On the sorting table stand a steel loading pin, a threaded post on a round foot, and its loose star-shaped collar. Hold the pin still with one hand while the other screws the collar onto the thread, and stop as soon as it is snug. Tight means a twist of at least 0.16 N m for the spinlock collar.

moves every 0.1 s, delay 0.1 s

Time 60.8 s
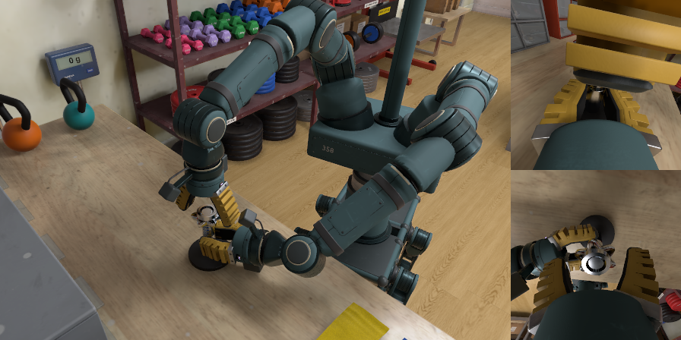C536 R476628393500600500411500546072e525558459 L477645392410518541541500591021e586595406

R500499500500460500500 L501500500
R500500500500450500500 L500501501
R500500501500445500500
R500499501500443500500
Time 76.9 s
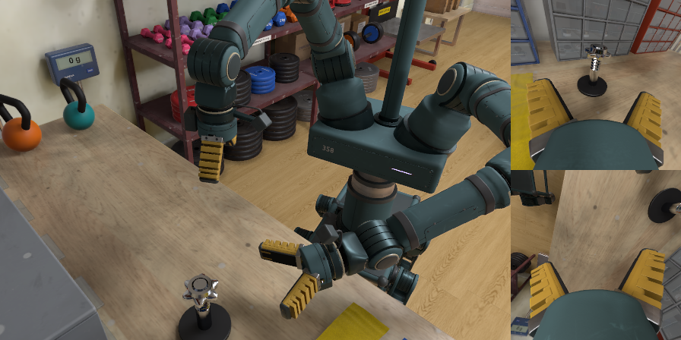C536 R481606404500600500480500402087e520540478 L505635358405517475475500597087e624591395

done
